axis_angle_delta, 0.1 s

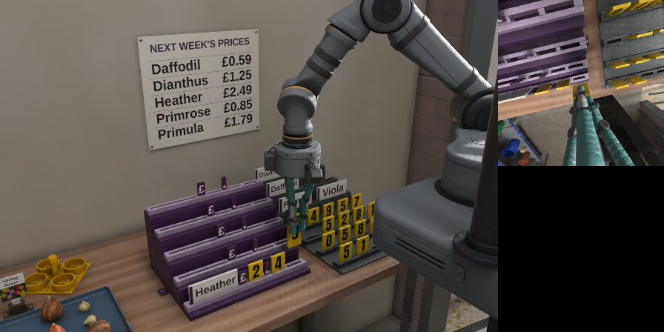R 383 162 122, 0 0 -100, 51 -86 0, 11. Base. Camera -351 717 623, 80 -48 -36, -52 -86 -2

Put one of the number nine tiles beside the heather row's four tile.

position: 0.0 -0.1 -0.9; rotation: 0.00 0.10 1.00 0.1; gripper: 0.0
base: 0.0 0.0 0.0
